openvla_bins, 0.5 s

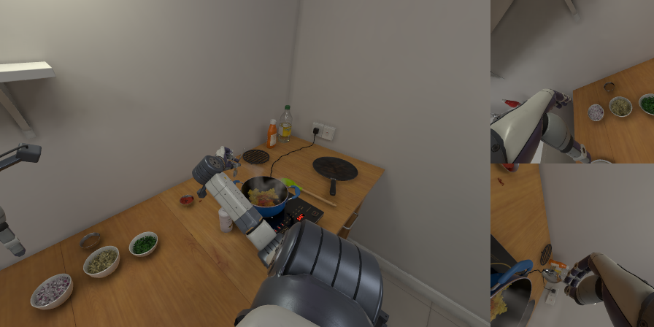R -36 0 810, 73 9 67, -55 -50 67, 2, tips 15 39 125, 24 55 125, 6 55 125, -11 43 57, -22 41 52. L -468 144 385, 0 84 55, 89 25 -38, 96, tips 15 12 123, 21 -106 124, 4 -106 125, -13 -107 122, -28 -104 102. Base. Head -63 33. Camera 1498, 0 -84 -55

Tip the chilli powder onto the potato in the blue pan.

50 148 164 109 110 155 0 128 128 128 128 128 128 128 128 128 128 128 128 128 128 128 128 128 128 128 128 128 255 128 128 128 128 128 128 128 128 128 128 128 128 128 128 128 128 128 128 128 128
